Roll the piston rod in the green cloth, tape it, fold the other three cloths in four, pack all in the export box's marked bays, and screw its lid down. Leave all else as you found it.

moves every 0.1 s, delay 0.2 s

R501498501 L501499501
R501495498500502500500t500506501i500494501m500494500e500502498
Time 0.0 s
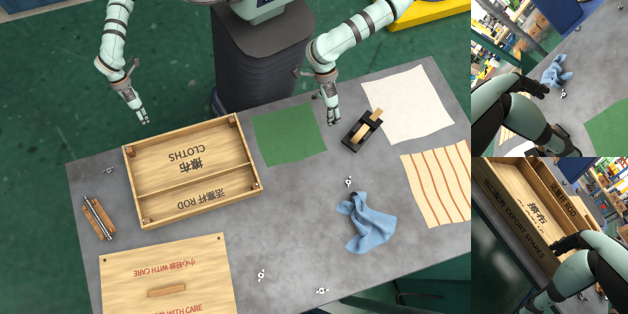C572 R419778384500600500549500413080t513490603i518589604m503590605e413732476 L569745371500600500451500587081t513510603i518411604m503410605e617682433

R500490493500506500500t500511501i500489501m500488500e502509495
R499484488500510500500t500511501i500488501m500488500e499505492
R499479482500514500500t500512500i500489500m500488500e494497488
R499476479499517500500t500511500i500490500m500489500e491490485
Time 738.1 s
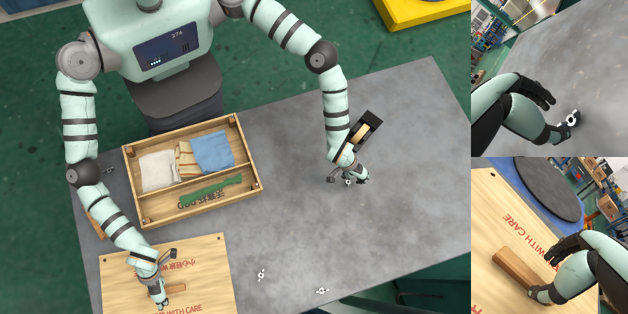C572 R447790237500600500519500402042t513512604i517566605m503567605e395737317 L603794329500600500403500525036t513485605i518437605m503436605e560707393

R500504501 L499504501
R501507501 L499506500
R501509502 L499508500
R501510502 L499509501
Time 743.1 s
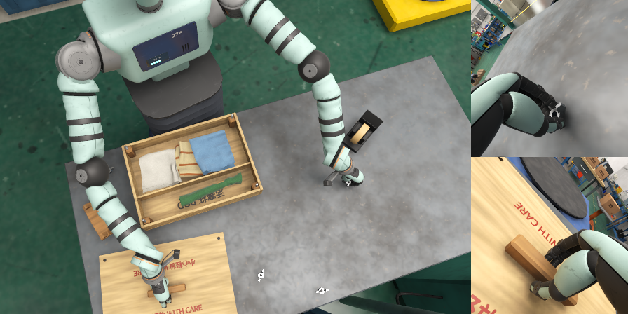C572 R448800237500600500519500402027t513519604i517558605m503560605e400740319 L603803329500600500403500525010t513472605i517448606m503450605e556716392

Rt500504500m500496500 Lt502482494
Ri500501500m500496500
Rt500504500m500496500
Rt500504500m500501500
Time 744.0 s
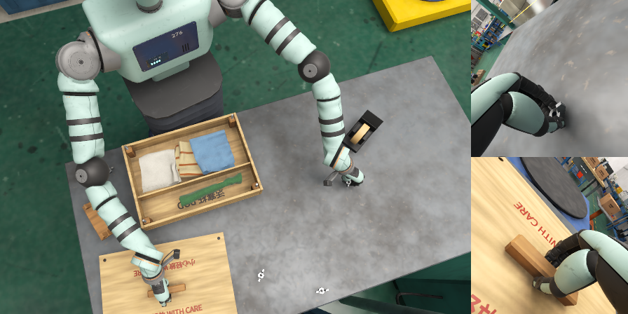C572 R448801237500600500519500402016t513525604i517554605m503555605e400740319 L603803329500600500403500525010t513471605i517448606m503450605e556716392

hold
hold
Lt501482494
hold
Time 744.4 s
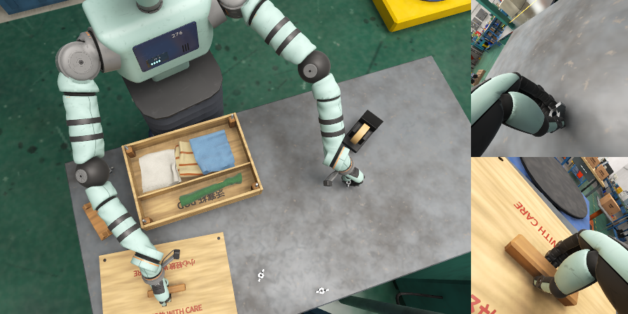C572 R448801237500600500519500402016t513526604i518554605m504555605e400740319 L603803329500600500403500525010t513471605i517448606m503450605e556716392

R500496502 L499497502
R500494502 L499495502
R500491502 L499492502
R499487502 L499489502e499492497
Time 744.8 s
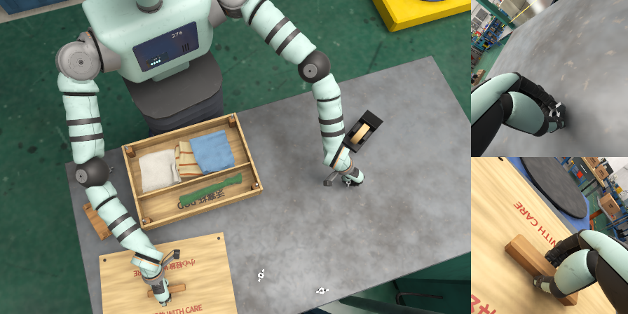C572 R448800237500600500519500402016t513526604i518554605m504555605e400740319 L603803329500600500403500525010t513471605i517448606m503450605e557715392

R499484502 L499487502e500491498
R499484502 L499487502
R500483503 L499487502
R500483502 L499487502
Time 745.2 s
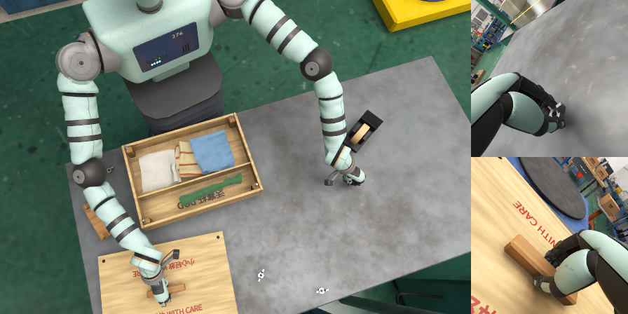C572 R448797237500600500519500402016t513526604i518554605m504555605e398739318 L603799328500600500403500525010t513471605i517448606m503450605e558711392

R499486502 L499489502
R500489502 L499492502
L499495502
hold
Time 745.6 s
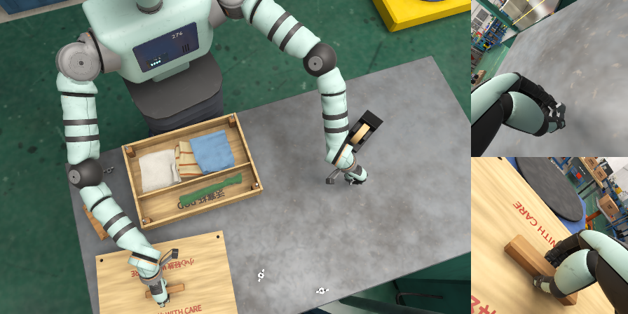C572 R448792237500600500519500402016t513526604i518554605m504555605e396738318 L603795328500600500403500525010t513471605i517448606m503450605e559707393

hold
R500495502
hold
hold
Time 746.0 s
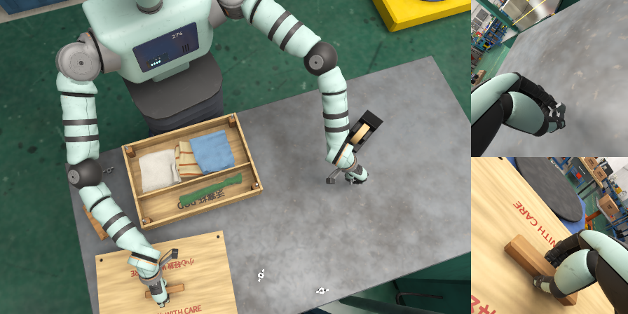C572 R448792237500600500519500402016t513526604i518554605m504555605e396738318 L603794328500600500403500525010t513471605i517448606m503450605e559707393

L499498503
hold
hold
hold
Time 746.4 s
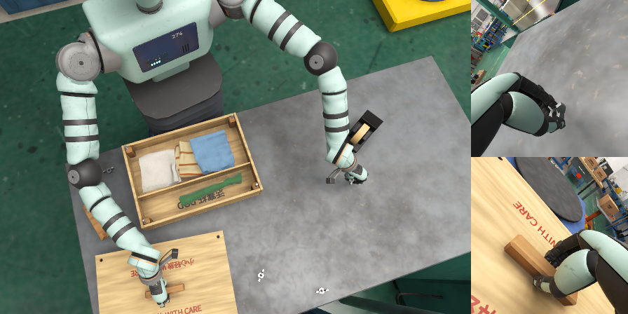C572 R448792237500600500519500402016t513526604i518554605m504555605e396738318 L603794328500600500403500525010t513471605i517448606m503450605e559707393

R500491503 L498492503t500482493i500513495
R501485504 L497486504
R501478505 L496479505
R501474506 L495474505500501500500
R502473507500499500500e496491496 L495472505t504482494e507484510
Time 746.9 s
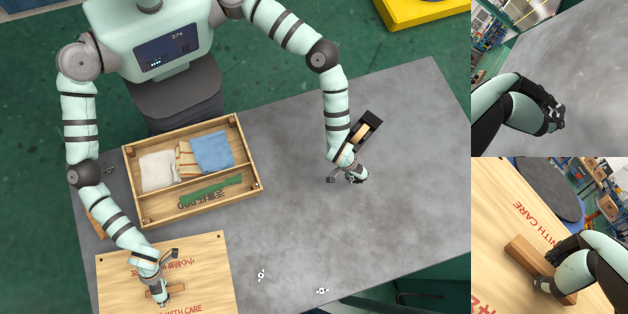C572 R448789238500600500519500402016t513526604i518554605m504555605e394737317 L602791329500600500403500525009t511471605i519449605m503449605e561702395

R503473507e497491496 L495472505500501500500
R506474508500499500500e499492497 L493473506500501500500t505487496i498508497m501505498
R509476511e501494498 L491475507500501500500
R513480514500498500500e503497499 L488478508500502500500i498509497
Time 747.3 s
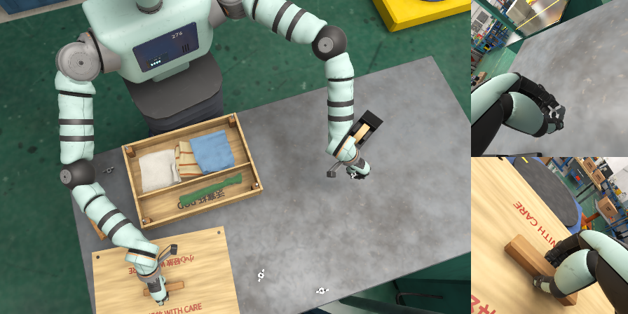C572 R450779240500600500520500402016t513526604i518554605m504554605e391734316 L600779330501600500404501526010t511471605i519449605m503449605e564693400

R517485516500497500500e506499500 L486481509500502501500t503485495i499510497m500505498
R519490518500497500500e508501500 L485484510500502501500t502484494i499511496
R520492518e509501501 L484487510500502500500t502482494i499513496m500506498
R521494519500498500500e510502501 L484489510500502500500
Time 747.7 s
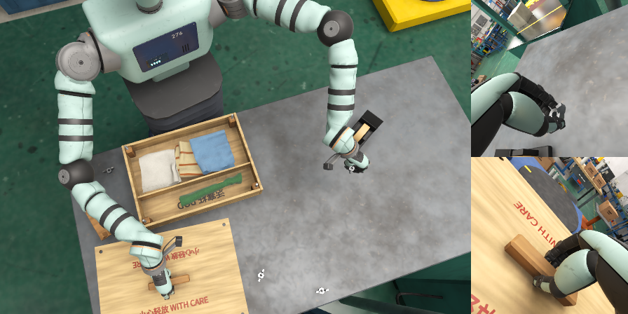C572 R456773246500600500523500403016t513526604i518554605m504554605e393734316 L595771333500600500404500529010t513472605i518448606m504449605e565685404

R521494518500497500500e510502501 L484489510500502500500
R520494518500497500500e511502501 L484490510500502500500i500513495
R520494518500497500500e511501501 L484490509500502501500
R519494518500497499500e511501501 L484489509501502501500
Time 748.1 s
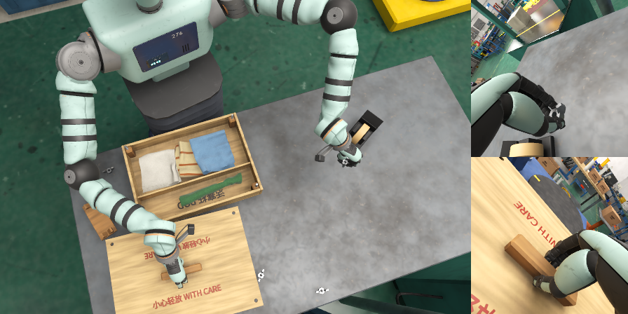C572 R465772253500600500527500404016t514526604i518554605m504554605e396736317 L588766337501600499405501532010t512472605i517448606m503450605e566680408

R519494519500497500500e512502502 L484490510501502500500
R520494519500498500500e514501502 L484491510500502500500
R520495518500498500500e514501502 L485492510500502500500
R520495518500497500500e513501502 L485492510500502500500
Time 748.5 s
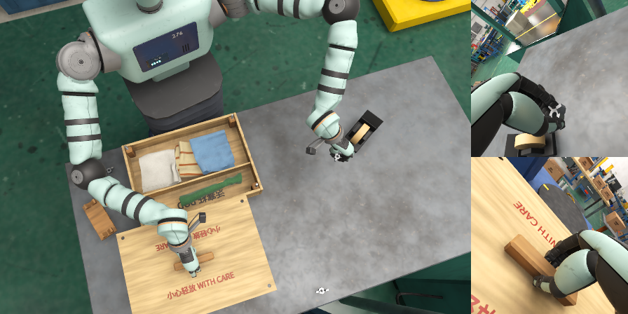C572 R474771261500600500531500405016t514526604i518554605m504554605e401737317 L581763340500600500406500535010t512472605i519449605m503450605e566676411

R520495519500497500500e513501502 L485493511500502500500
R519495519500498499500e513500502 L485494511500502500500
R519496519500498499500 L486494510500502500500t504481493
R519495518500497500500 L486494510500502501500
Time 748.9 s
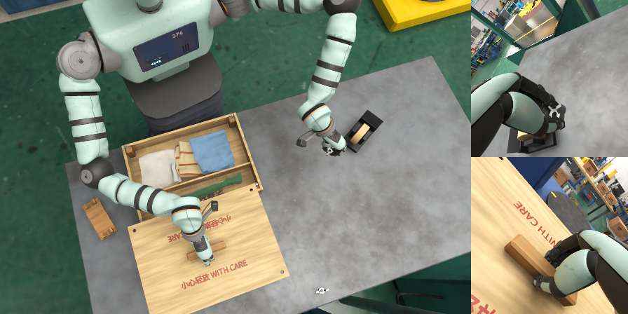C572 R484770270500600500535500406016t513526604i518554605m504554605e406738318 L574760345501600500408501538010t512472605i519449605m503450605e566673415

R519495519500497500500 L485495511500502501500
R518496519500498500500 L485495511500502500500
R518496519500498500500 L486496511500502500500
R519496519500497500500 L486496510501502500500
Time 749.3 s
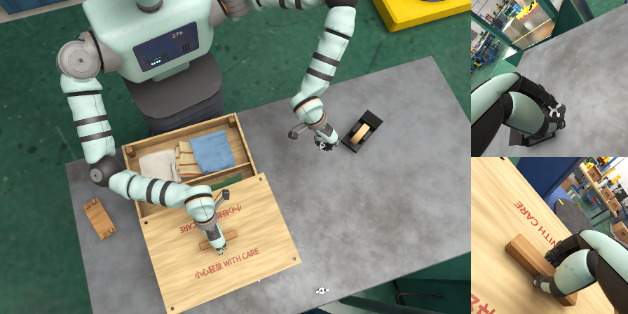C572 R492770276500600500538500407016t514526604i518554605m504554605e412738320 L569759348500600499409500541010t513472605i519449605m503450605e566671417

R519496518 L485495510500502500500
R519496518500498499500 L485495511500502500500
R518496519500497499500 L486495511500502500500e503502506
R518496519500497500500 L485496510500502500500e505507506
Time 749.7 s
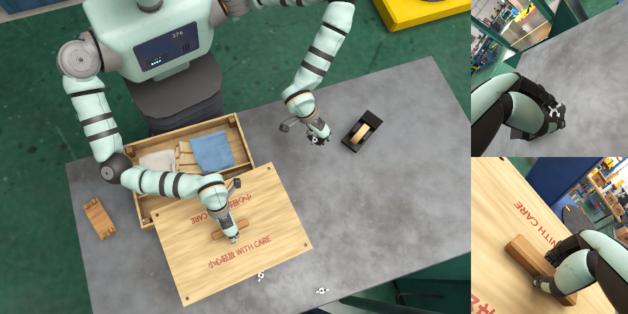C572 R501770284500600500541500409016t514526604i518554605m504554605e419739323 L563757352500600499410500544010t513472605i519449605m503450605e566670419

R518496519500498500500 L485496511500502500500e502504503
R519496519500498500500 L486495511500502500500
R518496517500498500500 L486495510500502500500
R512496513500498499500 L488496507
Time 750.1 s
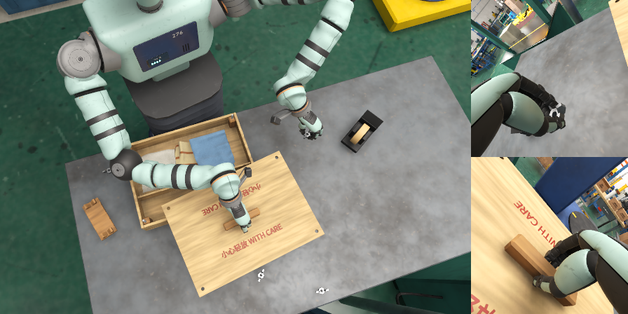C572 R509770292500600500544500410016t514526604i518554605m504554605e426738326 L557756357500600499411501547010t513472605i519449605m503450605e567671422

R507496509 L492497505501501500500
hold
hold
hold
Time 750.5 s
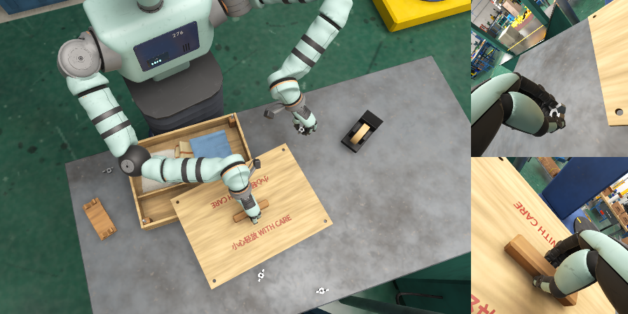C572 R515770297500600500546500411016t514526604i518554605m504554605e430738327 L553755359500600500413500548010t513472605i519449605m503450605e567670422

hold
hold
L498498501
R497496501 L497498500
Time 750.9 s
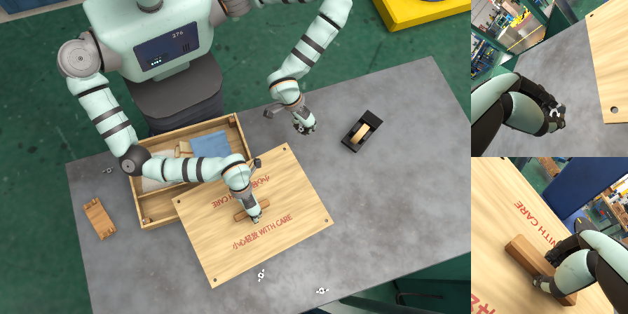C572 R515770297500600500546500411016t514526604i518554605m504554605e430738327 L553755359500600500413500548010t513472605i519449605m503450605e567670422

R497496500
hold
hold
hold
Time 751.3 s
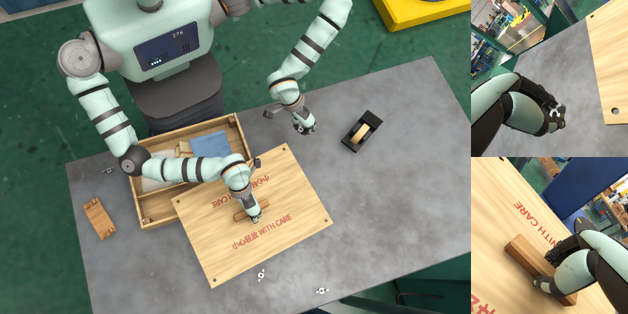C572 R515770297500600500546500411016t514526604i518554605m504554605e430738327 L553755359500600500412500548010t513472605i519449605m503450605e567670422

B497500499
B488499495
B475497489
R495493505499500500500 B462496484
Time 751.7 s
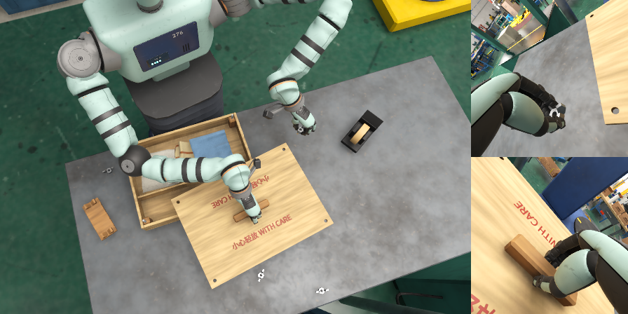C572 R513771297500600501546500411016t514526604i518554605m504554605e428738329 L552756359500600501413499549010t513472605i519449605m503450605e566670423

B451496479
B444495476
B440494475
B439495475
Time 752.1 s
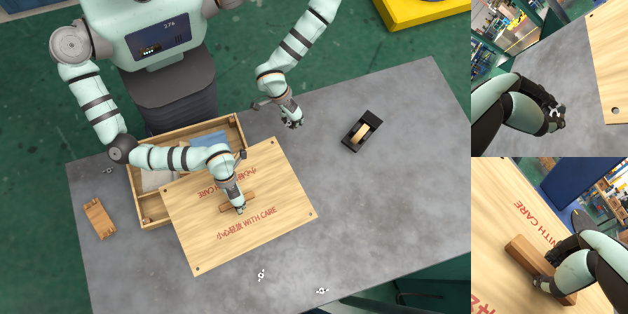C572 R497770309500600500541500409016t514526604i518554605m504554605e411739347 L539755369500600500415500553010t513472605i519449605m503450605e555669433

B442495475
B448496477
B457496482
B468497487
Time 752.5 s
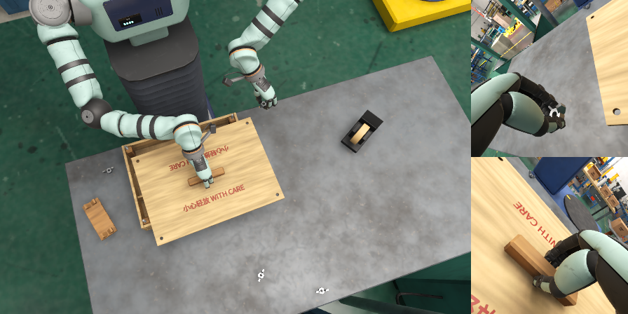C572 R474770328500600500534500406016t514526604i518554605m504554605e392738371 L520755384500600500420500560010t513472605i519449605m503450605e541670446

B481498492
hold
hold
R501500496 B500500500
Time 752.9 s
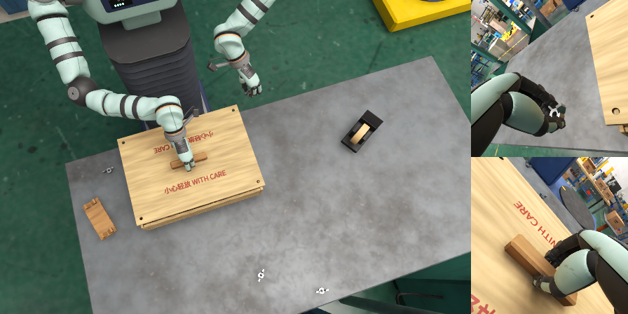C572 R464770338500600499531499405016t514526604i518554605m504554605e386738381 L512755392500600500422501562010t513472605i519449605m503450605e537670451

R500500499
R498499504
R497500505499499500500
R498503502500499501500
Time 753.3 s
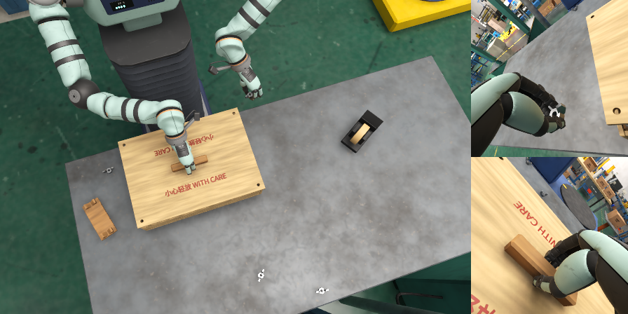C572 R465772335500600500531500405016t514526604i518554605m504554605e386739381 L513756390500600501422500562010t513472605i519449605m503450605e537670451

R500505499
R501504498
R500501499
hold
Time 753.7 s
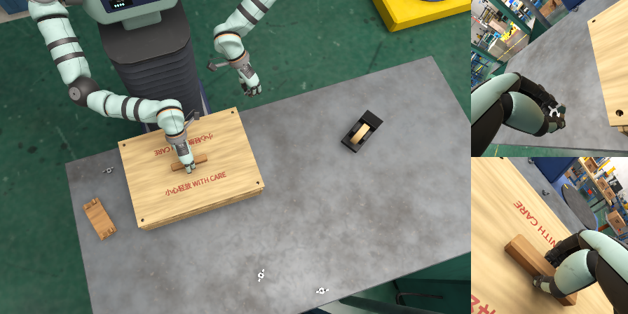C572 R465775336499600500531500405016t514526604i518554605m504554605e387739382 L512755391500600500422500562010t513472605i519449605m503450605e537670451

hold
hold
hold
R498496502t505531484i499478491
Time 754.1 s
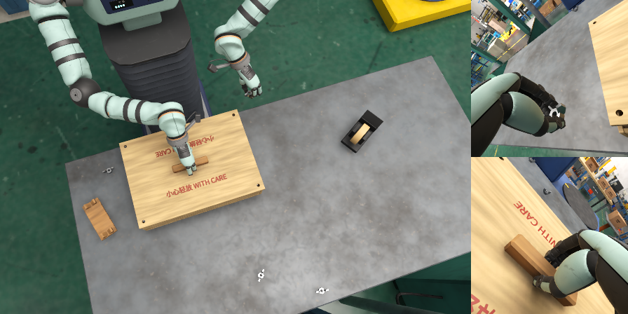C572 R465776336499600500531500405016t514526604i518554605m504554605e387739382 L512755391500600500422500562010t513472605i519449605m503450605e537670451

R497496503500500501500
R496496504
hold
R498496503
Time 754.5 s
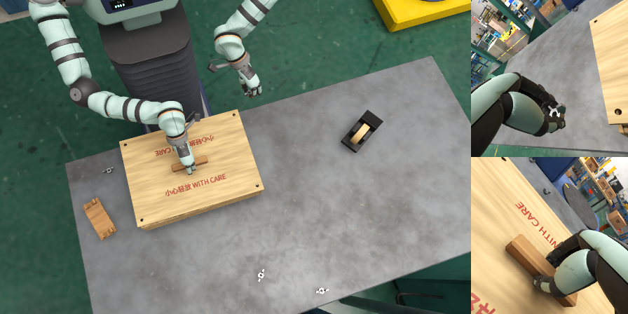C572 R464776336498600500532501405015t514526604i514554605m504554605e386739382 L513755391500600500422500562010t513472605i519449605m503450605e537670451

R498496502t501530485i503476490m500490496
hold
Rt496529486m500492497
Rt492529486m500494498
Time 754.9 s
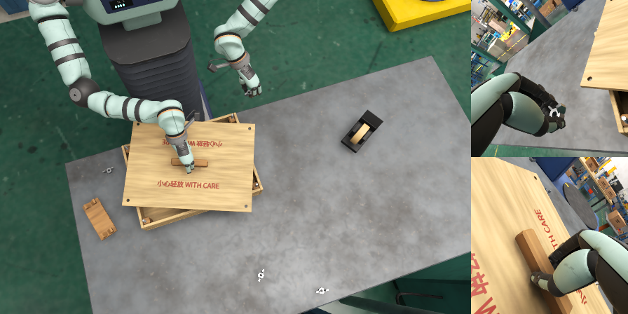C572 R464776337498600500531501405013t521527603i516555606m503551604e386740382 L512755391500600500422500562010t513472605i519449605m503450605e537670451

R499494501t492530485i497477490
R498492501
R498489501i497479491m501491496
R498487502i499477490
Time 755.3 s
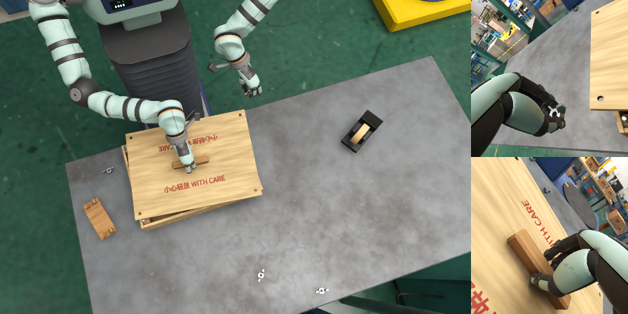C572 R464775337498600500531501405015t517526604i519554606m503553605e386739382 L513755391500600500422500562010t513472605i519449605m503450605e537670451

R498486502500499500500
R498487501
R498489501499497500500
R498492501499495500500
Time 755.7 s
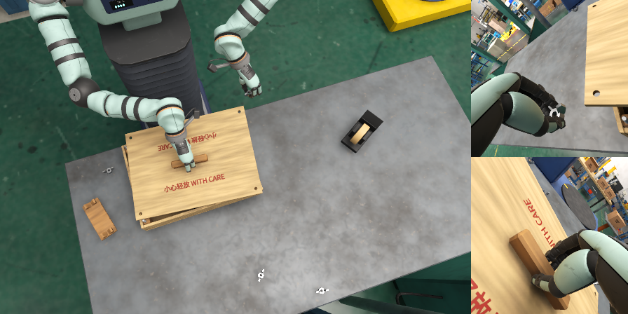C572 R464771337498600500532501405015t516526604i517554606m503553605e386738381 L512755391500600500422500562010t513472605i519449605m503450605e537670451

R498494501499495501500t497530485
R498495501499495501500
R498496501499495500500
R498497501499495500500
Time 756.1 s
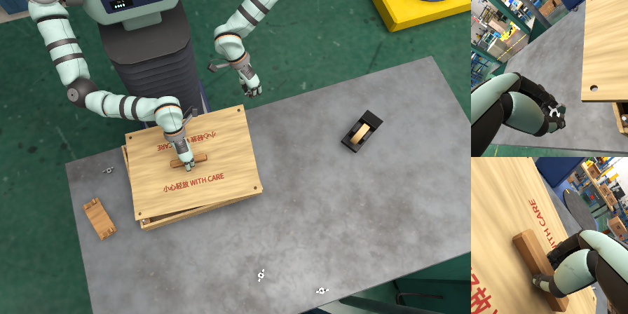C572 R464770337497600498538500407015t515526604i516554606m503553605e385738380 L513755391500600500422500562010t513472605i519449605m503450605e537670451

R498497501499495500500
R497497501499495500500
R497497501499495500500
R497497501499495501500t495530485i501475489
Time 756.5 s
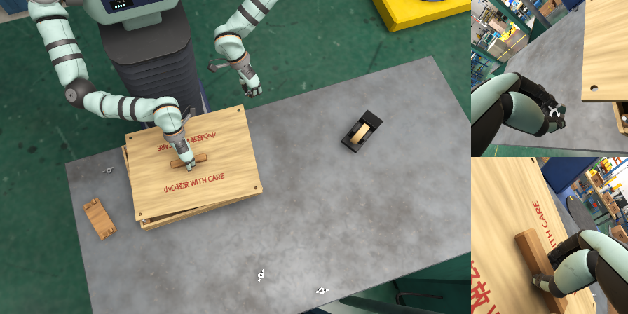C572 R464770337497600497544499410015t516526604i516555606m503553605e383738380 L513755391500600500422500562010t513472605i519449605m503450605e537670451

R498497502500494501500
R498497502500494500500t493529486
R497497501499495500500
R497497501499495500500
